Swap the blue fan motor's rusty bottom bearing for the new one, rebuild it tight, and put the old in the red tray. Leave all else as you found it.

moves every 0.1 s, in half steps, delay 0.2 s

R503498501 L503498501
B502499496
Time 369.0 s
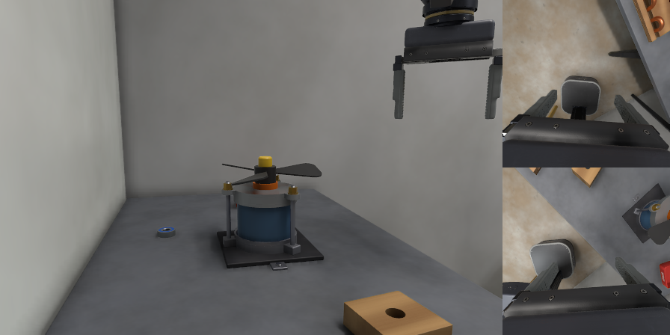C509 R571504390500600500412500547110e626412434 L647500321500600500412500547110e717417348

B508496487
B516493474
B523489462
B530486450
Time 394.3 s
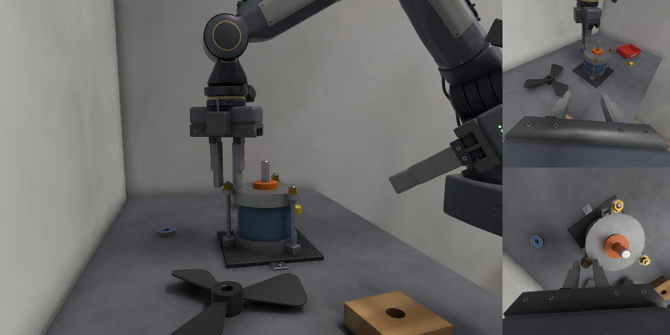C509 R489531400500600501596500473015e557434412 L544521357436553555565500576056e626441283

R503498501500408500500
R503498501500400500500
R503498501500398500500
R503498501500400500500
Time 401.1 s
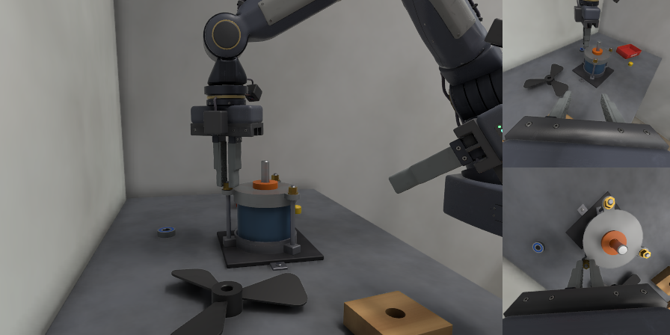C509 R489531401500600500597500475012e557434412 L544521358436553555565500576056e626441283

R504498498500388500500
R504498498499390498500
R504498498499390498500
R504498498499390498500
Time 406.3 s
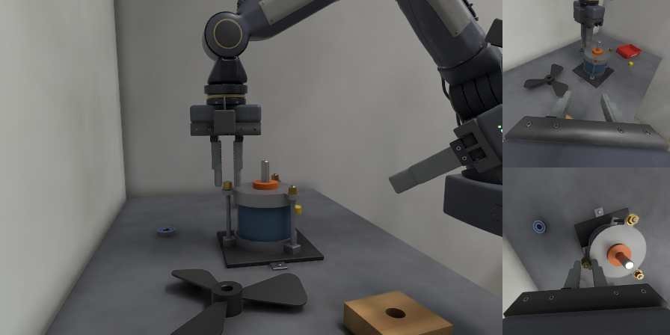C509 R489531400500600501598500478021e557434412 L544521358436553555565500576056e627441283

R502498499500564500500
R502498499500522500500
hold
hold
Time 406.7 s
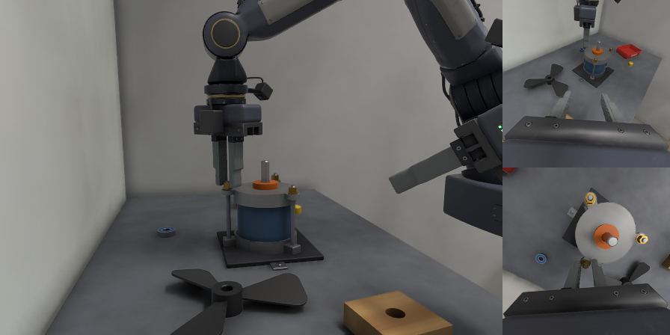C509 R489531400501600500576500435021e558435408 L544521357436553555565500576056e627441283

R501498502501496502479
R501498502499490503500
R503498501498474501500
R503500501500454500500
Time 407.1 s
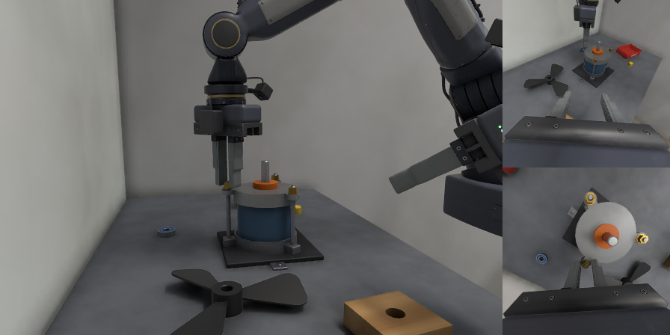C509 R489531400500600500578500437021e558434408 L544521357436553555565500576056e627441283

R503498501500426500500
R504498498500402500500
R504498500500392500500
R504498500499392498500
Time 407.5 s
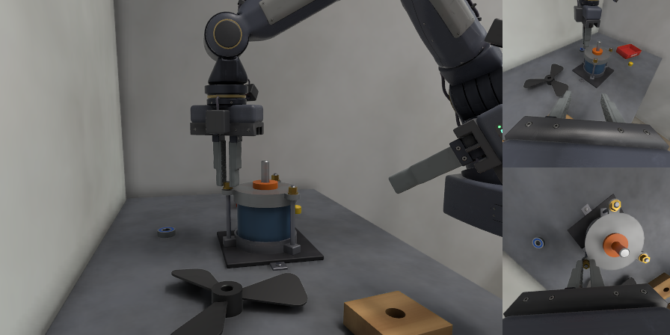C509 R489531401499600500599501486012e557433413 L544521358436553555565500576056e627441283

R504498498499388498500
R504498498500390500500
R504498498500390500500
R504498498502392499500
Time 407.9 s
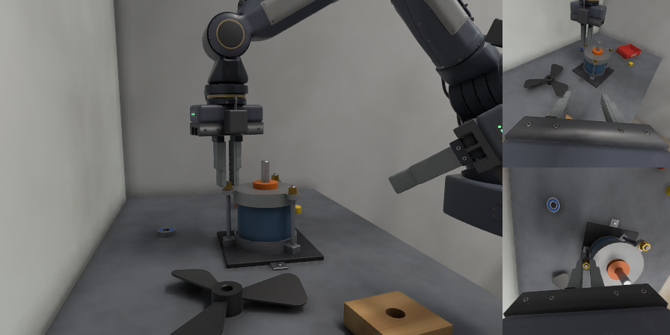C509 R489531401499600500577501564012e555433420 L544521358436553555565500576056e627441283

R504498498502390499500
R504498498499390498500
R504498500499388498500
R504498500500390500500
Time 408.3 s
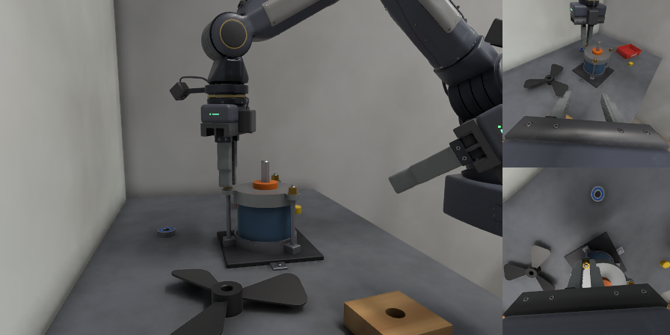C509 R489531401499600500504500600012e554434426 L544521358436553555565500576056e627441283

R504498498500388500500
R504498498500392500500
R504498498500390500500
R504498498500388500500
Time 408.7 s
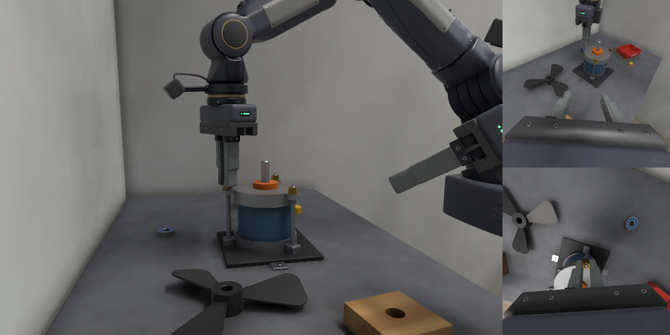C509 R489530400500600499429500571012e552435432 L544521358436553555565500576056e627441283

R504498500500388500500
R504498500500390500500
R504498500500388500500
R504498498500390500500
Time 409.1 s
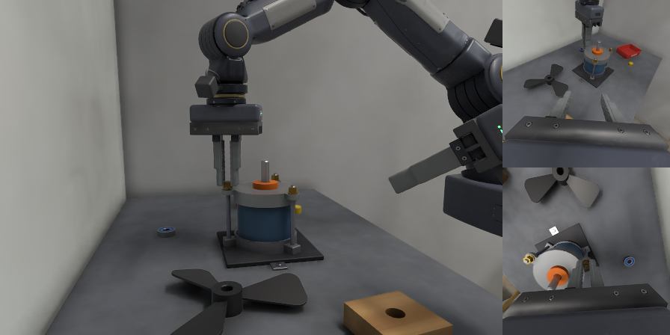C509 R489530400500600500400500494012e550437437 L544521358436553555565500576056e627441283

R504498498500392500500
R504498498498390501500
R504498498498388501500
R504498500500398500500
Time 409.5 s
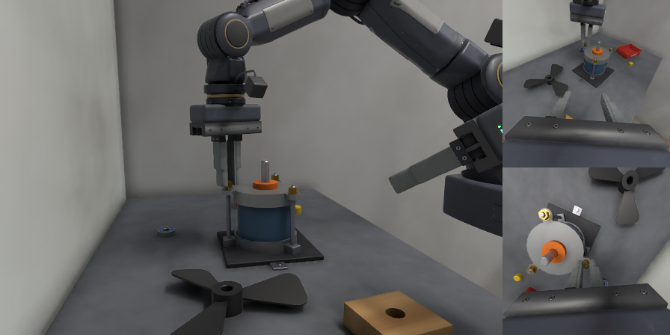C509 R489530400500600500438500422012e548440442 L544521358436553555565500576056e627440283

R504498500500438500500
hold
R504498498500496500500
hold
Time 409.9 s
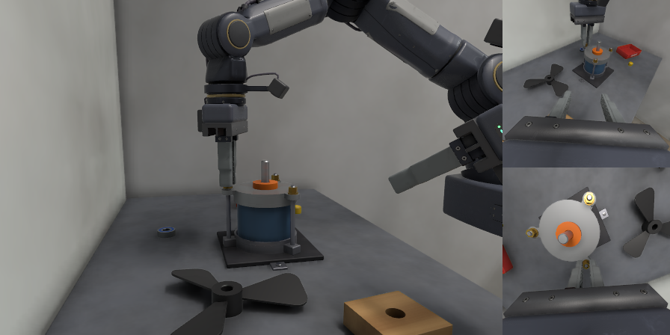C509 R489530401500600500482500402012e547442444 L544521358436553555565500576056e627441283

hold
R504498498499504498510
R504498500500510500508
R504498500500528500500
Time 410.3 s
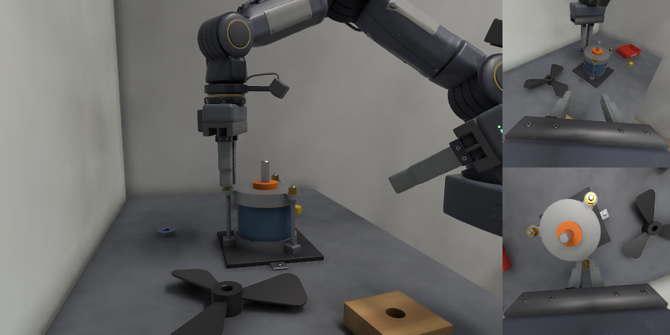C509 R489530401500600500482500402012e547442444 L544521358436553555565500576056e627441283

R504498500500548500500
R504498498500576500500
R502498499500598500500
R501498502500608500500
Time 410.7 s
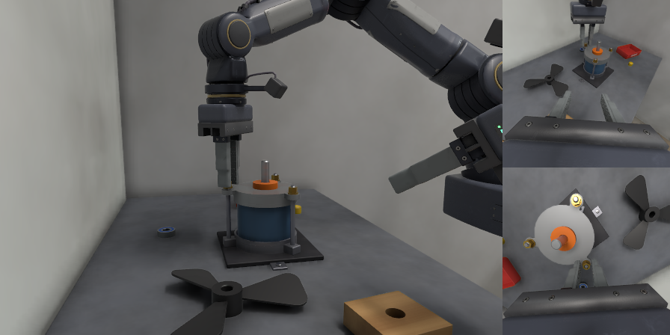C509 R490530400500600500448500415020e548440442 L544521358436553555565500576056e627441283

R501498502500610500500
R501498502500610500500
R502498499500612500500
R502498499500612500500
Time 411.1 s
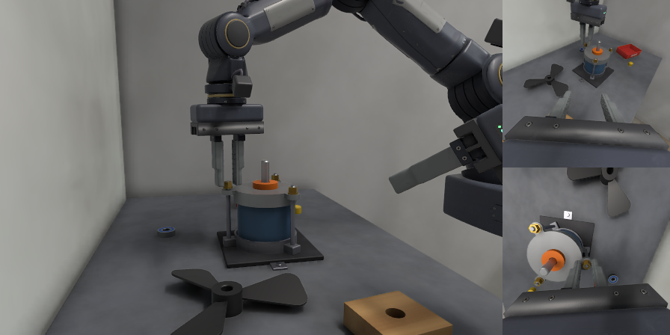C509 R489530400500600500402500479020e550438438 L544521358436553555565500576056e627441283

R503500501500612500500
R501500502500610500500
R503498501500610500500
R502498499500610500500
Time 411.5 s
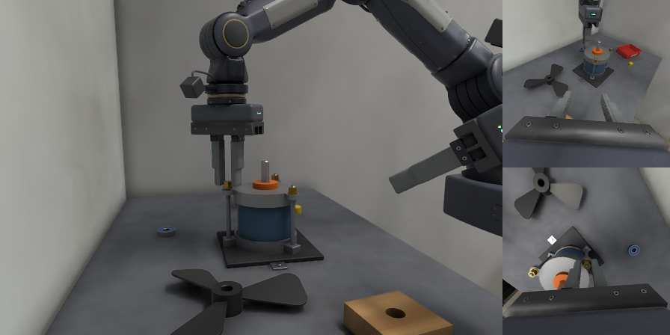C509 R489531400500600500420500559020e552435432 L544521358436553555565500576056e627441283

R502498499500610500500
R503498501500610500500
R503498501500610500500
R503498501500612500500
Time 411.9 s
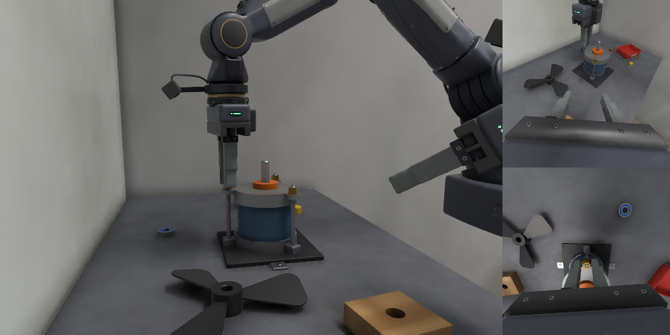C509 R489530400500600500490500599020e553434427 L544521358436553555565500576056e627441283

R501498502500608500500
R501498502500608500500
R502498499500610500500
R502498499500612500500
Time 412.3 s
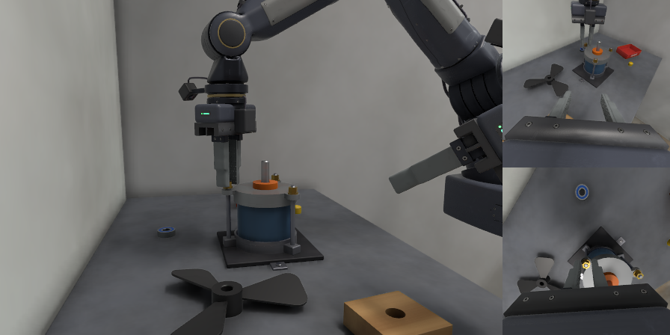C509 R489530401500600500567500575020e555433420 L544521358436553555565500576056e627441283

R503498501500610500500
R503500501500610500500
R503500501500610500500e504506474
R503498501500610500500
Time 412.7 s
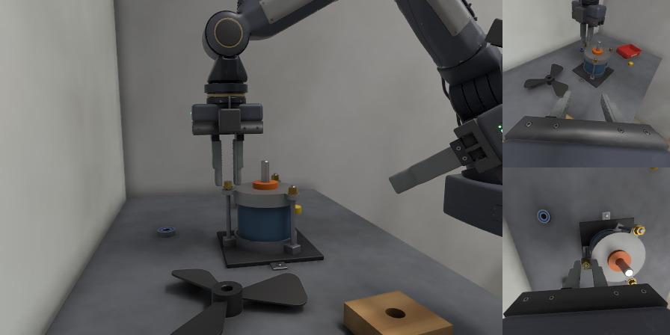C509 R489530400500600500600500499020e557434413 L544521358436553555565500576056e627441283

R501498502500602500500
R502498499501564502500
R502498499501524502500
hold
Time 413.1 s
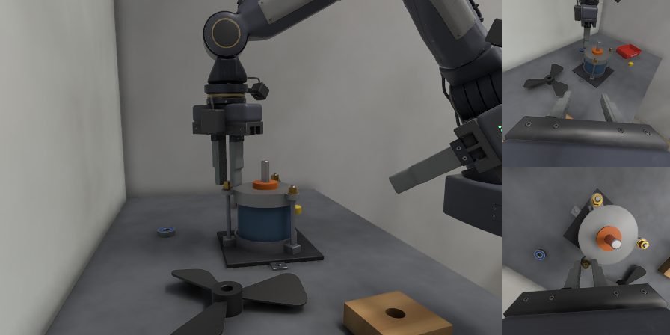C509 R489530400500600500577500436020e558434408 L544521357436553555565500576056e627441283

hold
R501500502500496500480
R501498502500490500500
R501498502500474500500
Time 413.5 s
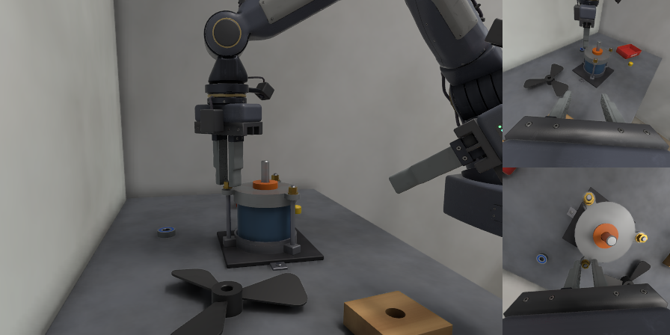C509 R489530400500600500576500435020e558434408 L544521358436553555565500576056e627441283

R503498501500454500500
R504498500500426500500
R504498500500402500500
R504498500500392500500
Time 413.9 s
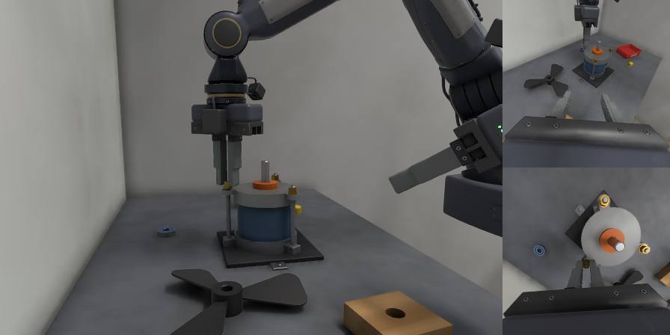C509 R489530400500600500594500466013e558434411 L544521358436553555565500576056e627441283

R504498500500388500500
R504498500500388500500
R504498500500390500500
R503498501500388500500
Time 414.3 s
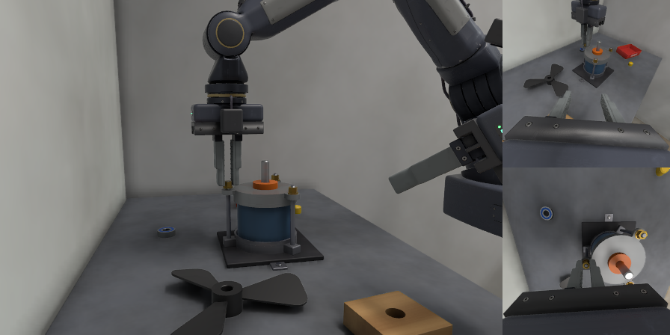C509 R489530400499600500589500546013e556433418 L544521358436553555565500576056e627441283

R502498499500390500500
R504498498500390500500
R504498498500392500500
R504498498500388500500
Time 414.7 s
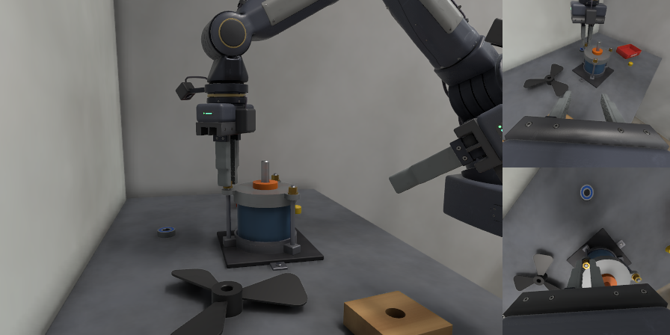C509 R489530400499600500526500597013e554433425 L544521358436553555565500576056e627441283

R504498498500392500500
R504498498500390500500
R504498498500390500500
R504498498500390500500
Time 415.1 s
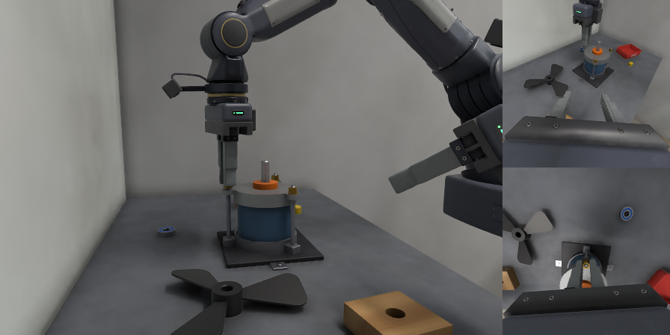C509 R489530401500600500445500583013e552435431 L544521358436553555565500576056e627441283

R504498498500390500500
R504498498500390500500
R504498498500388500500
R504498498500390500500
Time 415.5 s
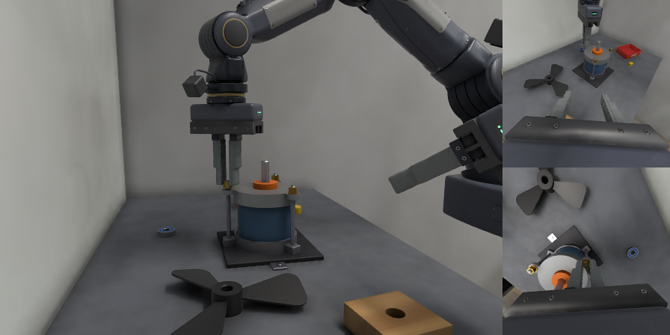C509 R489530401500600500401500516013e550437436 L544521358436553555565500576056e627441283

R504498498500388500500
R504498498500388500500
R504498498500390500500
R504498498500392500500
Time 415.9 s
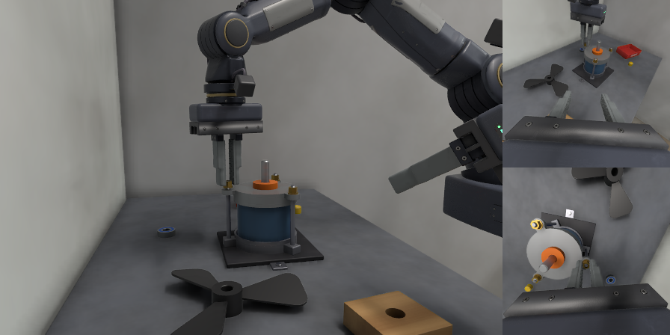C509 R489530401500600500423500436013e549439441 L544521358436553555565500576056e627441283

R504498498500400500500
R504498498500436500500
hold
R504498500500496500500
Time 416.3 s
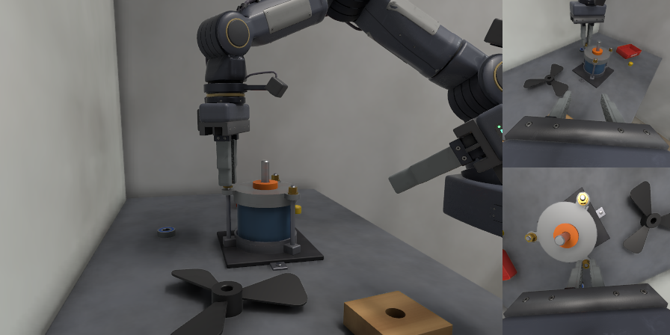C509 R489530401500600500480500402013e547442444 L544521358436553555565500576056e627441283

hold
hold
R504498498500504500510
R504498498500510500508
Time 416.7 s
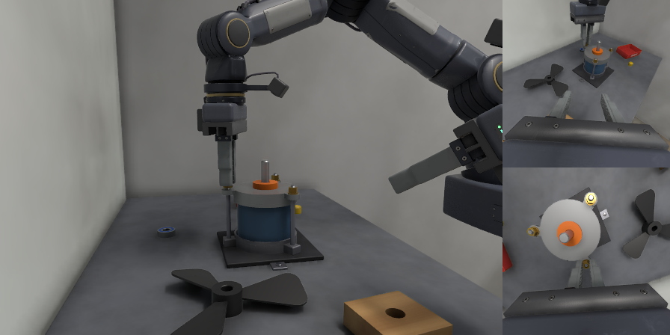C509 R489530401500600500482500402013e547442444 L544521358436553555565500576056e627441283

R504498498498526501500
R504498498498548501500
R503500501500576500500
R501500502500598500500
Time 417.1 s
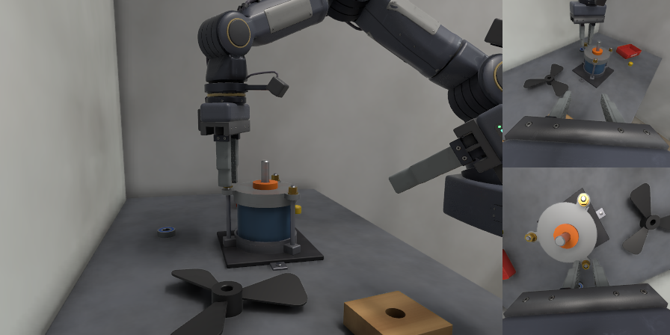C509 R489530400500600500463500407023e548441443 L544521358436553555565500576056e627441283

R501498502500606500500
R503498501500608500500
R502498499500612500500
R502498499500610500500
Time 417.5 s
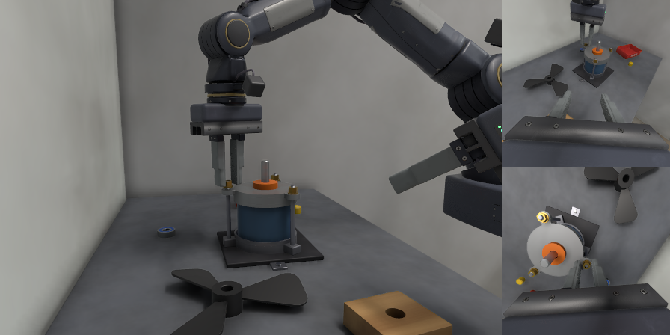C509 R489530400500600500408500460021e550438439 L544521358436553555565500576056e627441283

R503498501500608500500
R503498501500610500500
R501498502500610500500
R500498500500610500500
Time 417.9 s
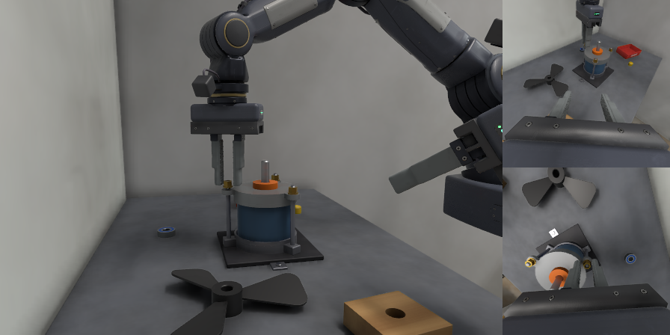C509 R490530400500600500409500541021e551436434 L544521358436553555565500576056e627441283

R502498499500608500500
R502498499500610500500
R503498501500610500500
R503498501500602500500
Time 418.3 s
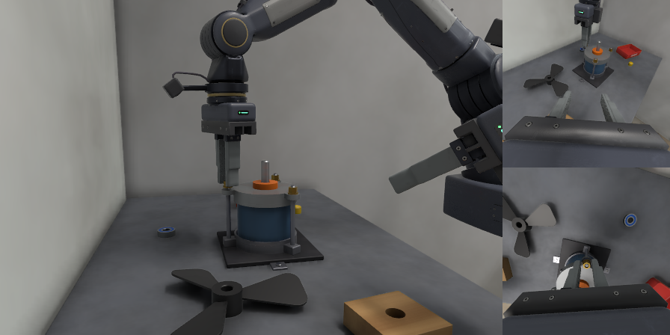C509 R489530400500600500470500595021e553434428 L544521358436553555565500576056e627441283

R503500501500564500500
hold
hold
hold
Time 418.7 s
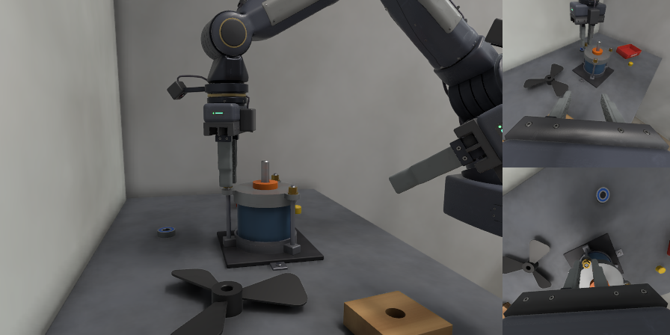C509 R489530400500600500519500598021e554434424 L544521358436553555565500576056e627441283

R503498501500540500500
R503498501500574500500
R502498499500554500500
R500498500500520500500
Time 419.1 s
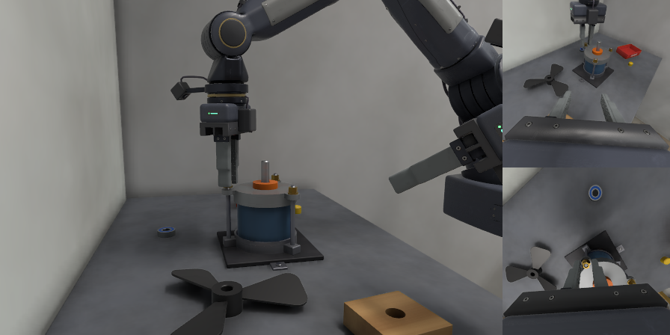C509 R489530400500600500545500589021e555433422 L544521358436553555565500576056e627441283

hold
hold
R503498501500496500479
R503498501500490500500
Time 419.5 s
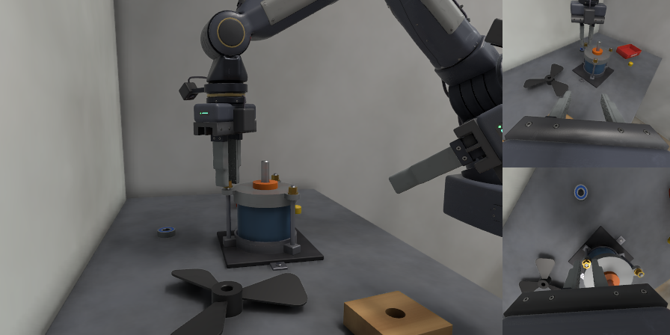C509 R489530400500600500553500585021e555433422 L544521358436553555565500576056e627441283

R503498501500474500500
R503498501500454500500
R502498499498430501500
R502498499498410501500
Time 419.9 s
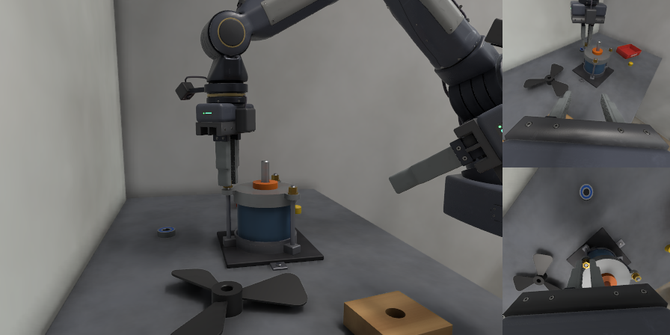C509 R489530400500600500535500594012e554433423 L544521358436553555565500576056e627441283

R502498499500400500500
R502498499500400500500
R502498499498398501500
R502498499498398501500
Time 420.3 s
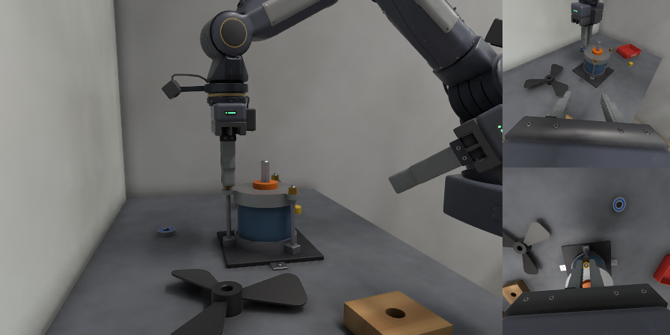C509 R489530401500600500465500594012e553434429 L544521358436553555565500576056e627441283

R502498499500400500500
R502498499500400500500
R504498498500400500500
R504498498500400500500
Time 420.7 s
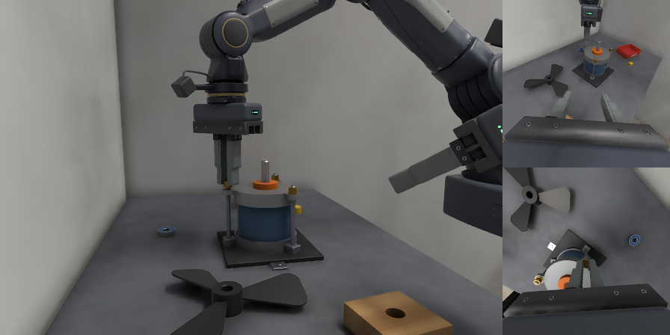C509 R489530401500600500410500543012e551436434 L544521358436553555565500576056e627441283

R504498498500400500500
R504498498499400498500
R504498498499400498500
R504498498500398500500
